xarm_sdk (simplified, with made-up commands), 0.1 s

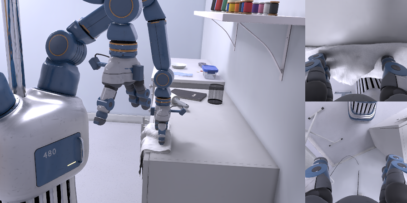R 490 -80 1121, 0 0 -100, 0 100 0, 115, tips 0 -72 116, 15 70 117, -15 70 117. L 334 366 872, 1 -1 -100, 53 -85 1, 113, tips 0 65 118, 15 -70 117, -15 -71 117. Camera 891 -589 1336, -51 81 -29, 84 55 5
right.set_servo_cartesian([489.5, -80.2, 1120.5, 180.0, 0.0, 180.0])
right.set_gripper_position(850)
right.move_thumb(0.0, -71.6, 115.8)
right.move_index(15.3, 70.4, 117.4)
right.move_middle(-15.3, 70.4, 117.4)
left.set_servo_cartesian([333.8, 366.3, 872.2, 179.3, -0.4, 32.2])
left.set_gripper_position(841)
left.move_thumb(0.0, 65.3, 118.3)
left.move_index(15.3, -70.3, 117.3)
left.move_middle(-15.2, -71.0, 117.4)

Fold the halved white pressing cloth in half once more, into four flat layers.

right.set_servo_cartesian([489.9, -79.9, 1120.4, 180.0, 0.0, 180.0])
left.set_servo_cartesian([330.8, 365.5, 867.9, 180.0, 0.1, 32.1])
left.set_gripper_position(732)
left.move_thumb(0.0, 62.3, 119.2)
left.move_index(15.1, -69.8, 117.4)
left.move_middle(-15.8, -69.4, 118.2)
